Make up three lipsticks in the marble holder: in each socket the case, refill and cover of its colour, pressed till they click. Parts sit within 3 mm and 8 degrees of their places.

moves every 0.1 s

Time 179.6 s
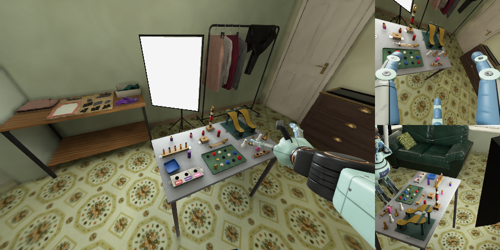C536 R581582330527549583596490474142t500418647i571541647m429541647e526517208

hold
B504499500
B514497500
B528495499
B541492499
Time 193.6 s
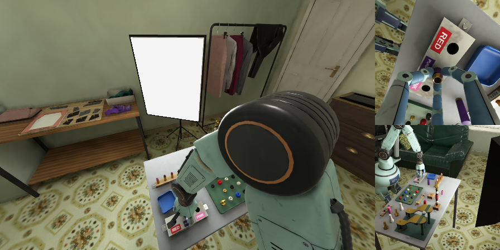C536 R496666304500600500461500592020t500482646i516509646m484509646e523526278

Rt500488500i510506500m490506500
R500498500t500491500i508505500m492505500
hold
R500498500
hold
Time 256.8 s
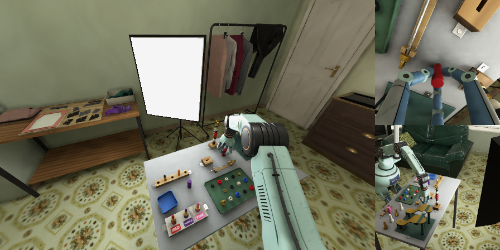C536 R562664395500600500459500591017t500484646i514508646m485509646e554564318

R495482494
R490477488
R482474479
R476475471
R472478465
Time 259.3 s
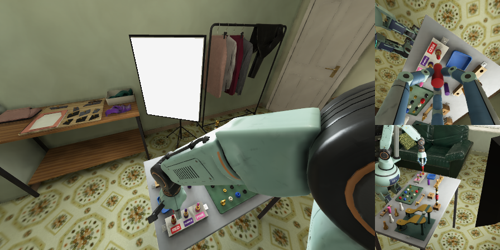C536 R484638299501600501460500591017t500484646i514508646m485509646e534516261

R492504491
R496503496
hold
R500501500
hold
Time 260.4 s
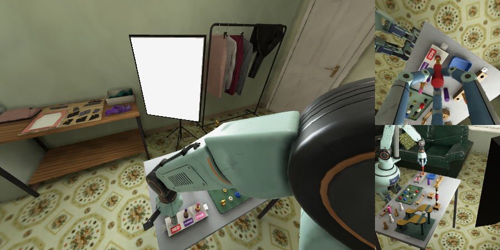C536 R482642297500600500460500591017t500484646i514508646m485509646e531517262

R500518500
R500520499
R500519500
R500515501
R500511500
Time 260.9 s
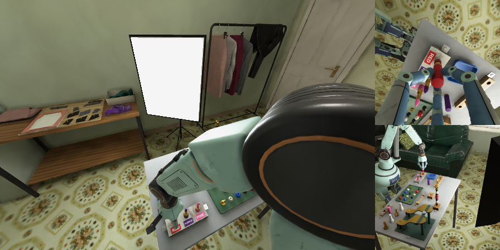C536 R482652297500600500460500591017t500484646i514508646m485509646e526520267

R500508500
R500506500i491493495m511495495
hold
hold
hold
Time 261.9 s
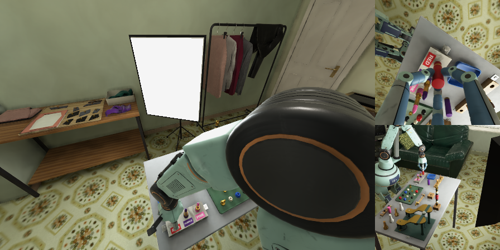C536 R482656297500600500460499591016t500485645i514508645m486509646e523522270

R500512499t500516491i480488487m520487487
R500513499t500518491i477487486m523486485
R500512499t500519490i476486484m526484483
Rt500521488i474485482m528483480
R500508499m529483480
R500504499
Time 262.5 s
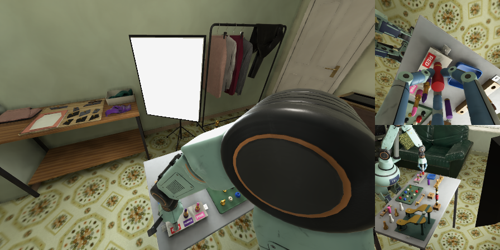C536 R482657297500600501460499591015t500485645i513508644m485509645e522523271

R500499499
R500496499i473485481
R500494500
R500493500
R500495500
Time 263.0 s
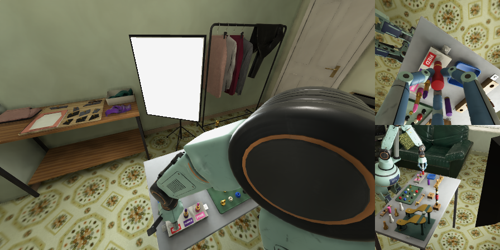C536 R482655297500600500460500591016t500485645i513508645m485509646e524522269

hold
R500499500
Ri474485482m528484481
hold
hold
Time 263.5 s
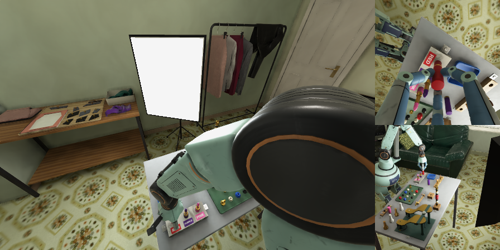C536 R482654297500600500460500591016t500485645i514508645m486509646e524521269

R500504500t500511495i486492492m515491492
R500509500t500499500i499500500m500499500
Rt500498500i501501500m498501500
R500502499t500496500i503502500m497502500
Rt500490500i509505500m492505500
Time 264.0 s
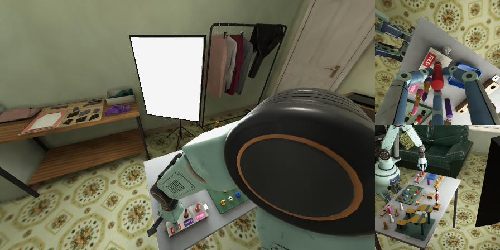C536 R482656297500600500460500591023t500481646i516509645m482511646e523522270

Rt500489501i511506501m491505500
Ri508505501m493503500
Rm497501500
Ri501501500
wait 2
R500495500
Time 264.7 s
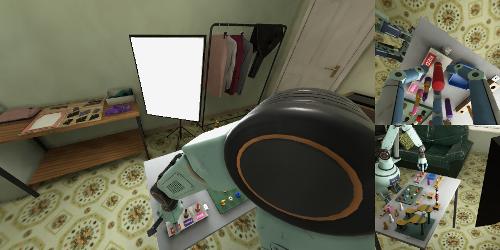C536 R482656297500600500460500591042t500471647i525515646m475514646e523522270

R500489500
R500483500
R500479502
R504480510
R508484520
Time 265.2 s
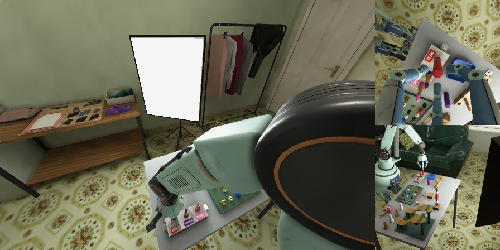C536 R483647299500600500460500591042t500471647i525515646m475514646e528519266

R513491532
R517498541
R520504546
R520508548
R520511548
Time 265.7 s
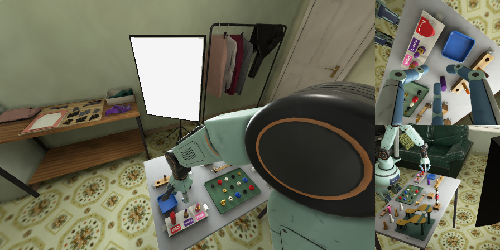C536 R492647320500600500460500591042t500471647i525515646m475514646e529522274

R520513547
R517514540
R513514531
R508512518
R504509509
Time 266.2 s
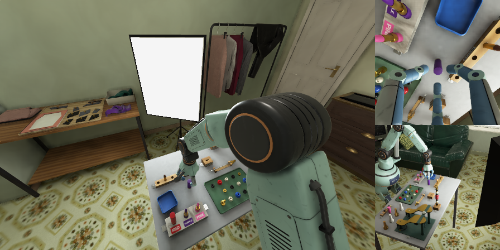C536 R500654339500600499460500591042t500471647i525515646m475514646e528529286

R501505503
R500502501
hold
hold
hold
R500506499
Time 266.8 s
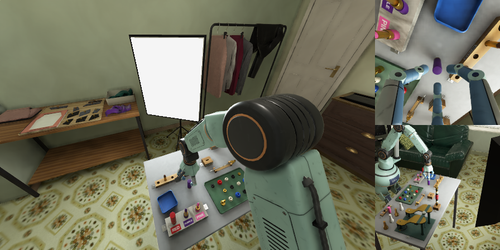C536 R500655340500600500460500591042t500471647i525515646m475514646e528530287

R500512499
R500517500
R500519500
R500516500
R500511500
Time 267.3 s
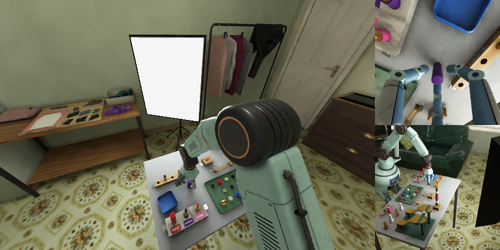C536 R500664340500600500460500591042t500471647i525515646m475514646e526534291

R500506500
R500503500
hold
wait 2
Rt500512500i491495500m510495500
hold
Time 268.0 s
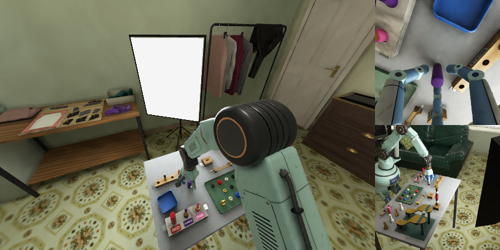C536 R500665340500600500460500591038t500473647i524514646m477513646e525535292

Rt500511500i490494500m510494500
Ri496498500m504497500
Ri496498500m503498500
Rt500504498i497498498m504498498
Rt500507496i493496496m508495495
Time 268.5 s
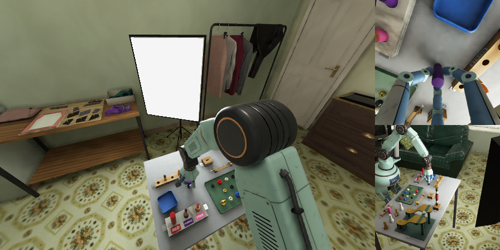C536 R500665340500600500460500591020t500483647i516509647m484509647e525535292

Rt500508496i492495495m510494494
Ri492495496m509494495
hold
hold
R500495500
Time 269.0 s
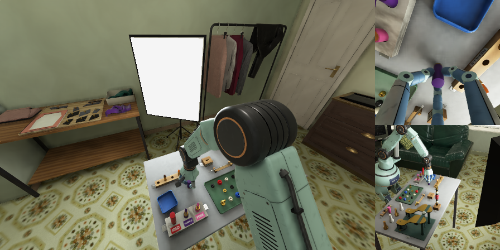C536 R500665340500600500460500591018t500484646i515509646m486509646e525535292

R500489499
R500480497
R499471493500501500500
R498465484500502500500
R497462475499502500500
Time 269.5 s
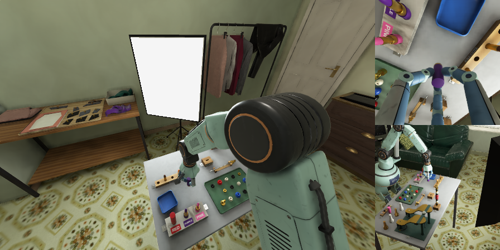C536 R500653336500600501461499592018t500484646i515509646m486509646e529528283

R496464465499503500500t500508497i491496496
R495470458500504500500t500508496i490495495m509493495
R494477454500503500500
R494484453499503500500
R495493458
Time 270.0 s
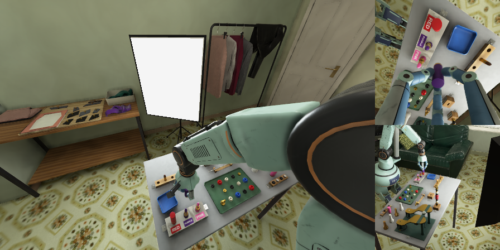C536 R497638314500600501466499594017t500484646i515509646m485509646e536517264

R495500466499501500500
R496504479
R498505490
R500504496
R500502499
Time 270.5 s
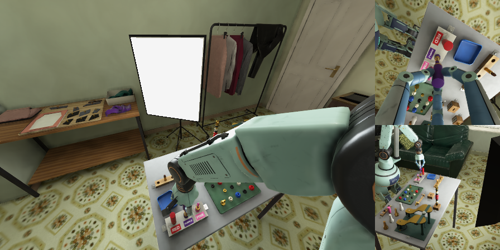C536 R496639303500600500467500594017t500484646i515509646m485509646e538515259

R500501500
hold
hold
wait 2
R500504500
R501509499
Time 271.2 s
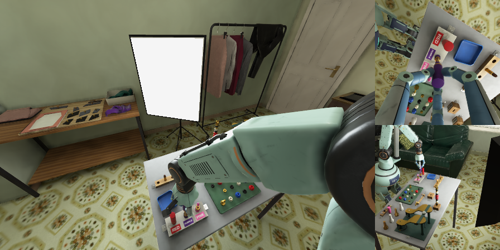C536 R496641303500600500467500594017t500484646i515509646m485509646e537515260

R501515499
R500519500
R500520500
R500519500
R500515500
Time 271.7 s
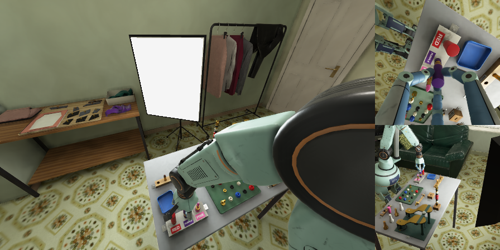C536 R496651303500600500467500594017t500484646i515509646m485509646e533518266

R500511500
R501508499
R500506500
R500503500
Ri491494496m510494495
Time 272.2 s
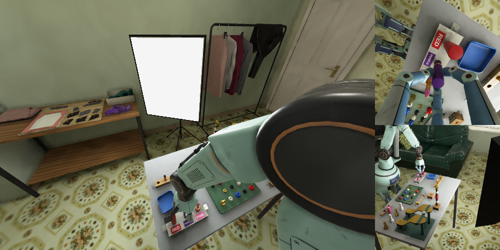C536 R496654303500600500467500594017t500484646i515509646m485509646e530520269

hold
hold
hold
R500502500t500513494i485491491m516490491
R500504500t500517491i480488487m521487486
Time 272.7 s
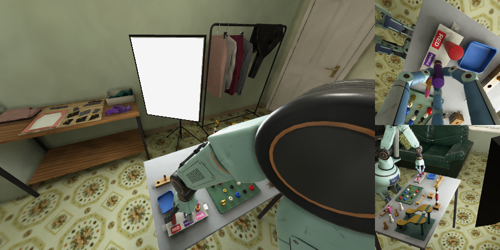C536 R496654303500600500467500594017t500485646i515508646m486509646e530520269

R500507500
R500509500t500514493i483491490m517489489
R500509500t500512494i485492492m515491491
R500512499t500516492i481490489m519488488
R500513499t500520489i477487485m523486485
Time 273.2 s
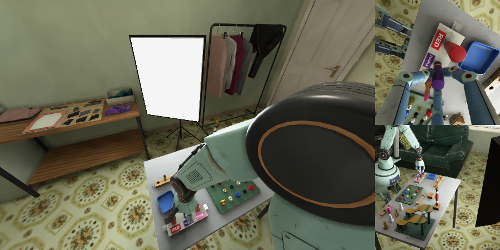C536 R496657303500600500467500594016t500485645i514508644m486509645e529521271

Rt500522487i474485482m527484482
R500509499t500522487
R500508499m527484481
R500503500
R500499499
R500497499
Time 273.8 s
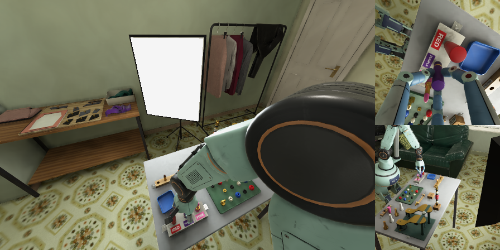C536 R496657303500600500467500594016t500485645i514508644m486509645e529521271

R500496500
R500495500t500517491i479489488m521487487
R500495500t500516492i481490489m519488489
hold
R500499500i481489489
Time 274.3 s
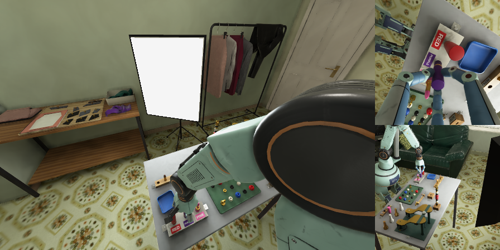C536 R496655303500600500467500594016t500485646i514508645m485508645e530520269

hold
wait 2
R500503500t500508496i490494495m510494495
R500506500t500501500i499500500m501500500
Rt500498500i502501500m498501500
R500501500t500496500i503502500m497502500
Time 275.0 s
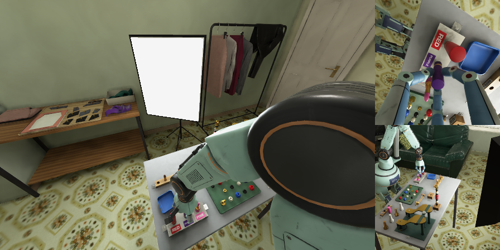C536 R496656303500600500467500594020t500483647i516509646m484509646e529521270

Rt500489500i509505500m491505500
Rt500489500i510506501m490505501
Ri506504501m494504501
hold
hold
hold
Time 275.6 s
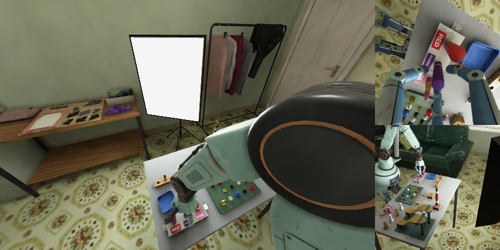C536 R496656303500600500467500594041t500471646i525515646m475515647e529521270

hold
R500495500i501500500
R500489500
R500482500
R502477501
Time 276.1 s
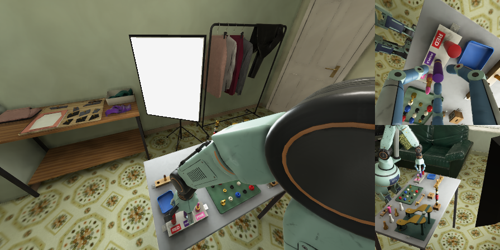C536 R496650303500600500467500594042t500471646i525515646m475515647e532519267

R513477505
R526480511
R537487516
R543493519
R548496520
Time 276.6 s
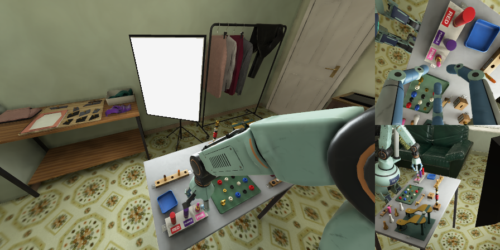C536 R514642310499600500467500594042t500471646i525515646m475515647e540515260

R550498521
R550500521
R550501521
R551502521
R552502521
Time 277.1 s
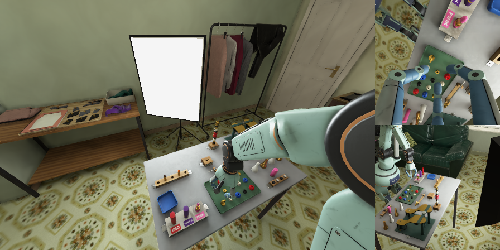C536 R541642321499600500467500594042t500471646i525515646m475515647e544516263

R552503521
R551504522
R551504522
R551505522500501499500
R550505521
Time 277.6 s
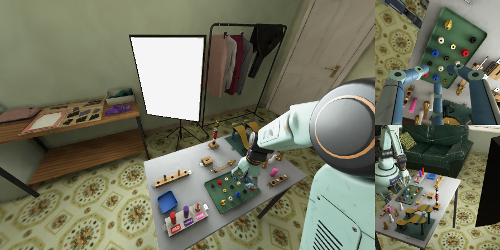C536 R568644333499600500468500595042t500471646i525515646m475515647e551520273

R550506521
R551506521
R551507521
R550507521
R550507521
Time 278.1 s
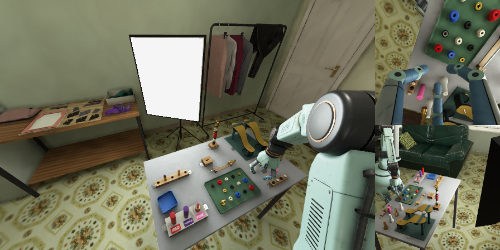C536 R596647344499600500468500595042t500471646i525515646m475515647e563528286

R550508521
R549508521
R548509520
R546510519
R539510516
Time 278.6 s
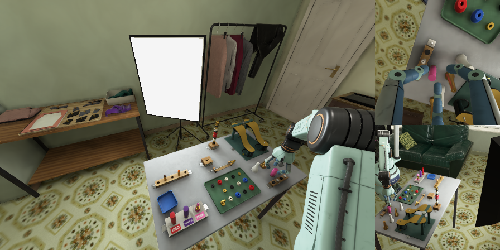C536 R622652354499600499468500595042t500471646i525515646m475515647e578541296

R531509513
R520507508
R511506505
hold
R501502501
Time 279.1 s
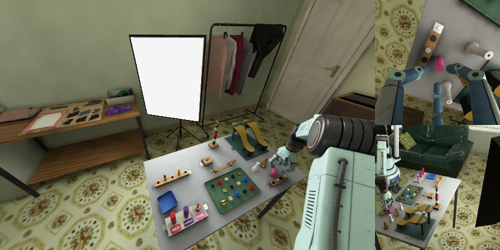C536 R630655358500600500468500595042t500471646i525515646m475515647e584548300

hold
R500500500
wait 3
R497502499
R494505498
R494510498
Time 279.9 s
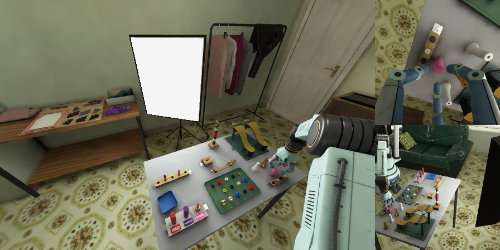C536 R629656357500600500468500595042t500471646i525515646m475515647e584548300

R496515498
R499516499
R500515500
R500512500
R500508500
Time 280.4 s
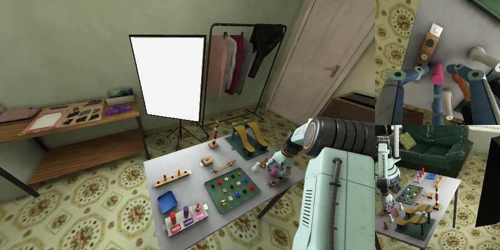C536 R628664357500600500468500595042t500471646i525515646m475515647e585551302

R500504500
hold
hold
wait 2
Rt500511500i490494500m510493500
hold
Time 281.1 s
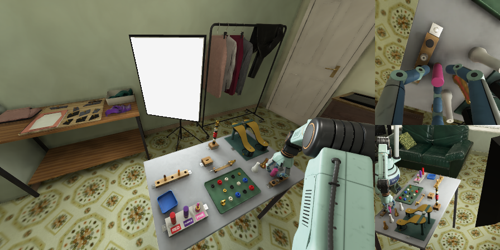C536 R628665357500600500468500595032t500477647i521512647m479512647e585552302

Rt500511500i490494500m510494500
Rt500505500i495497500
Rt500501500i498499499m503499499
Rt500503498i494497497m507496496
Rt500507496i490494494m510494494
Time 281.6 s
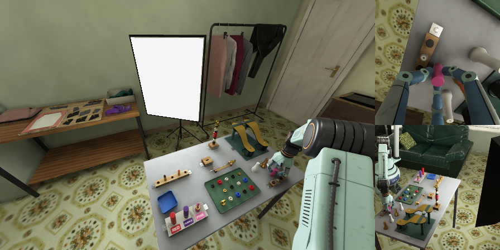C536 R628665357500600500468500595019t500482646i516509647m485508647e585551302

Rt500508496i489494494m511494494
Rm510495495
Ri490495495
hold
hold
R499495500
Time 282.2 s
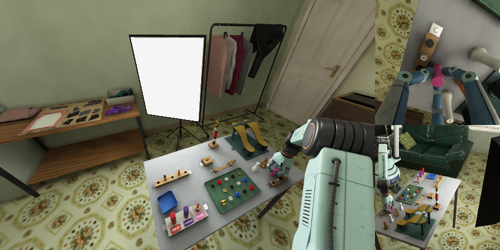C536 R628665357500600500468500595018t500483646i515509646m486508646e585552302

R498489499
R493482497
R486477494
R474474490
R465475486
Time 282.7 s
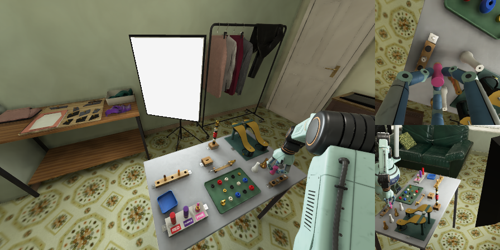C536 R621655354500600500468500595018t500483646i515509646m486508646e579543297

R458478483i491494495
R454482481
R452485481
R451486480
R451488480
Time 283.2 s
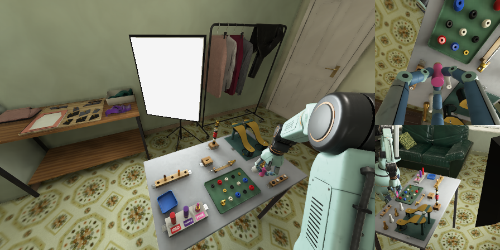C536 R596645344500600500468500595018t500483646i515508646m486508646e563528286

R451490480
R450491480
R449492479
R450493480
R450493480
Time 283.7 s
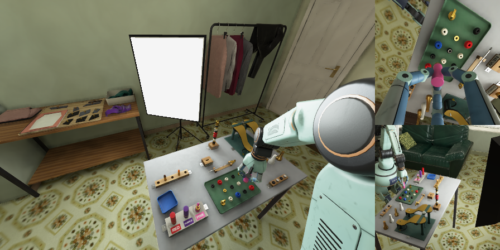C536 R569640333500600500468500595018t500483646i515508646m486508646e551519272

R450494480
R449495480
R449496480
R449497480
R449498480
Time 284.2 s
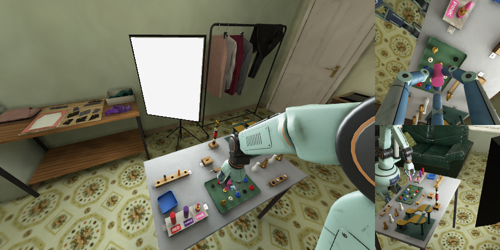C536 R542638322501600500468500595018t500483646i515508646m486508646e545515260

R448499479
R450499480
R452501481
R458503483
R466504487
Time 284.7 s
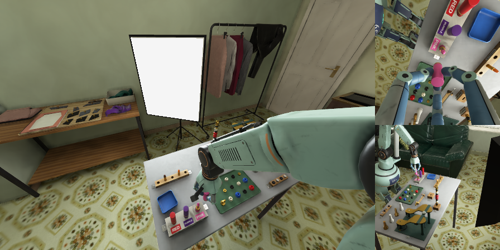C536 R516638312501600500468500595018t500483646i515508646m486508646e543514257

R477504492
R488504496500500500500
R495503498
R498502499500500501500
hold
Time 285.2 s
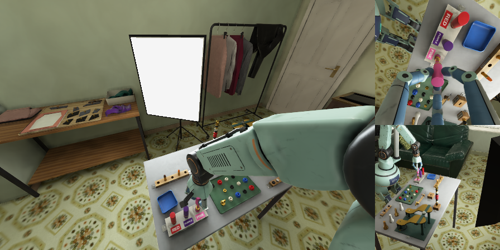C536 R509640309500600500468500595018t500483646i515508646m486508646e541515258

hold
hold
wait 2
R501503500
R501508500
R501514500
